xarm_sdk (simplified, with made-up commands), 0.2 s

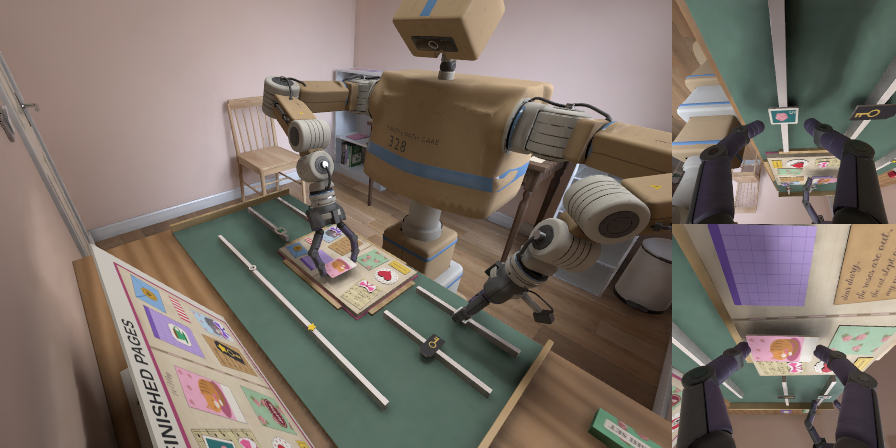R 393 21 55, 4 42 -91, -99 11 1, 73, tips 0 -47 146, 0 43 146. L 291 298 51, -1 -42 -91, 100 -2 0, 46, tips 0 32 146, 0 -31 147. Base. Camera 798 448 524, -58 -63 -52, -74 67 2
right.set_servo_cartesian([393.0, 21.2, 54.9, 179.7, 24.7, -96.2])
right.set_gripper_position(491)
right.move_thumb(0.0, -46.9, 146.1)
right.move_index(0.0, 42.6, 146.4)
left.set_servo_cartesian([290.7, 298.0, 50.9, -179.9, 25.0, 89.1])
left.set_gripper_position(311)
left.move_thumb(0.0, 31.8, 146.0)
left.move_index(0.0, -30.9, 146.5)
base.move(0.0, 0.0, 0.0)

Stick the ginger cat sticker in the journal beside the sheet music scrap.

right.set_servo_cartesian([393.4, 37.7, 46.6, 180.1, 25.2, -96.5])
right.set_gripper_position(391)
right.move_thumb(0.0, -43.6, 146.1)
right.move_index(0.0, 38.8, 146.4)
left.set_servo_cartesian([290.9, 298.1, 37.3, -180.0, 24.9, 89.1])
left.move_thumb(0.0, 32.0, 146.0)
left.move_index(0.0, -30.4, 146.5)
